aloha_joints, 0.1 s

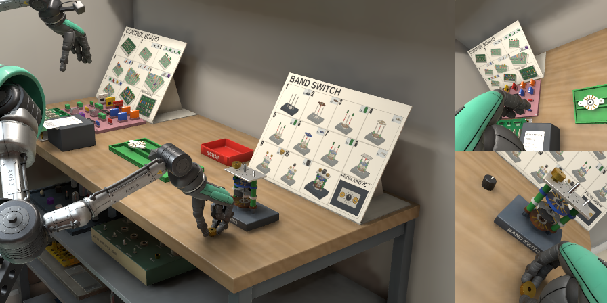R joints -42 26 74 119 64 -72 -5, 210 -614 859, 0 0 -100, 87 -49 0, 13, tips 14 33 124, 24 61 125, 6 62 124, -10 43 56, -22 42 51. L joints 121 13 -81 90 -105 95 -105, 506 -67 1127, 0 0 -100, -100 0 0, 96, tips 15 12 123, 21 -106 124, 4 -106 125, -13 -107 122, -28 -104 102. Torso joints 211. Base. Camera -989 -1151 1525, 87 36 -34, 39 -92 1
[2.111, 0.223, -1.412, 1.569, -1.836, 1.665, -1.830, 1.00, 0.015, 0.012, 0.123, 0.021, -0.106, 0.124, 0.004, -0.106, 0.125, -0.013, -0.107, 0.122, -0.028, -0.104, 0.102, -0.731, 0.455, 1.293, 2.080, 1.118, -1.253, -0.091, 0.14, 0.014, 0.033, 0.124, 0.024, 0.061, 0.125, 0.006, 0.062, 0.124, -0.010, 0.043, 0.056, -0.022, 0.042, 0.051, 0.211, 0.000, 0.000, 0.000]

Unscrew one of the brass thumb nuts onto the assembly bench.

[2.111, 0.224, -1.412, 1.569, -1.836, 1.665, -1.829, 1.00, 0.015, 0.012, 0.123, 0.021, -0.106, 0.124, 0.004, -0.106, 0.125, -0.013, -0.107, 0.122, -0.028, -0.104, 0.102, -0.730, 0.454, 1.290, 2.079, 1.116, -1.251, -0.092, 0.00, 0.015, 0.043, 0.121, 0.023, 0.056, 0.123, 0.006, 0.057, 0.122, -0.010, 0.043, 0.056, -0.021, 0.041, 0.052, 0.211, 0.000, 0.000, 0.000]
